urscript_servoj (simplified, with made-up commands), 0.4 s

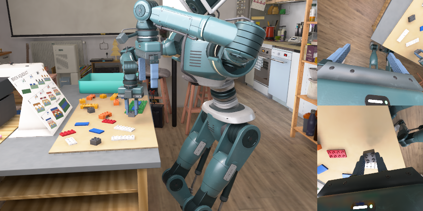R joints 74 42 -89 121 -105 87 21, 358 -128 71, 0 1 -100, -85 52 1, 31. L joints 114 60 -90 110 -72 104 -128, 402 273 303, 1 -1 -100, 0 -100 1, 110. Torso joints 386. Base. Camera 671 1127 487, -32 -90 -29, -94 34 -2
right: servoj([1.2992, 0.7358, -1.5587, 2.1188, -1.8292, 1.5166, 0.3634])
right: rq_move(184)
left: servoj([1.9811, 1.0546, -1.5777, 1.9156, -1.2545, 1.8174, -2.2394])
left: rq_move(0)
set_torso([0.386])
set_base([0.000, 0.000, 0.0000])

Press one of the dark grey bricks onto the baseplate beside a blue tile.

right: servoj([1.2621, 1.1061, -1.5639, 2.2778, -1.8499, 1.4470, 0.1039])
right: rq_move(253)
set_base([0.000, 0.000, -0.0001])
